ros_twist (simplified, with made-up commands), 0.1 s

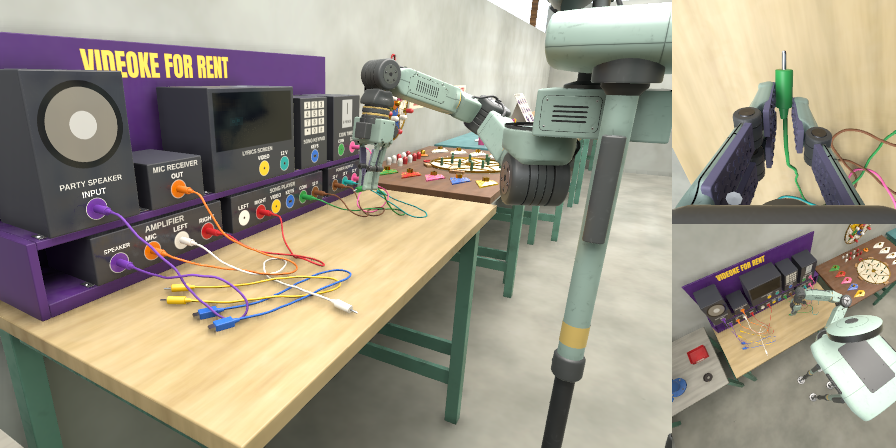R 586 32 135, 4 15 -99, 97 -22 0, 13. Base. Camera 102 976 369, 49 -82 -31, -86 -52 1

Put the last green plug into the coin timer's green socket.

twist: {linear: {x: 0.083, y: -0.169, z: 0.119}, angular: {x: -0.04, y: 0.01, z: -0.96}}
gripper: {position: 0.000}
cmd_vel: {linear: {x: 0.000, y: 0.000}, angular: {z: 0.00}}
